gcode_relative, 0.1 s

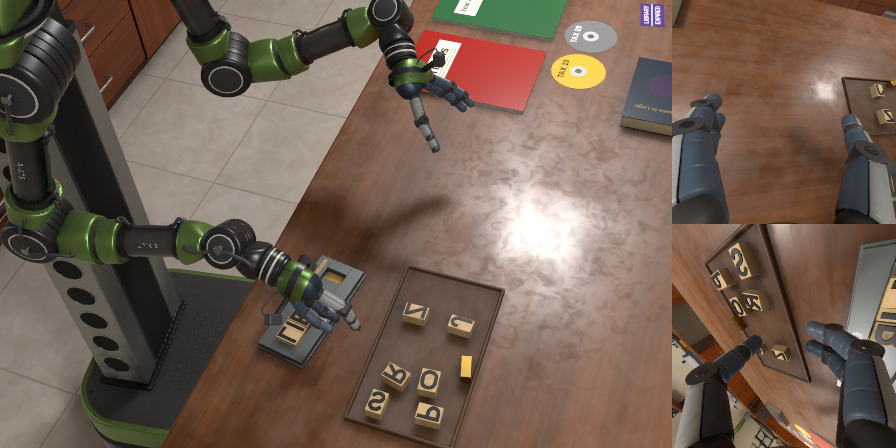R 494 -245 91, 59 -4 -81, -75 33 -57, 47, tips 0 -33 145, 12 32 146, -12 32 147. L 619 188 166, 67 -28 -68, -27 -96 13, 126, tips 0 75 145, 12 -74 147, -12 -74 147. Base. Camera 782 -1061 1359, -21 62 -76, 97 22 -9

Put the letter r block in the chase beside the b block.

T1 G91 G1 X17.4 Y-7.0 Z-4.4 A0.2 B5.3 C-0.6 S47.6
T2 G91 G1 X0.7 Y0.1 Z-0.5
